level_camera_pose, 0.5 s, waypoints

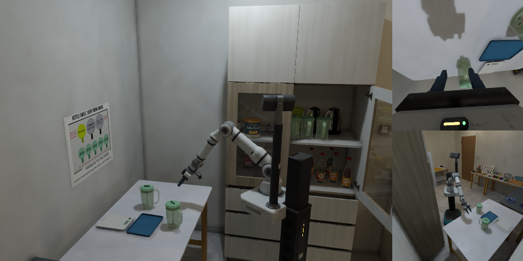R -132 1059 2284, -62 78 2, -13 -8 -99, 52. Base. Camera 1255, 0 27 96, 100 1 0
R467765821438578502487492401052 B500500500

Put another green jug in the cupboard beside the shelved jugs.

R428782817427569501500501400052
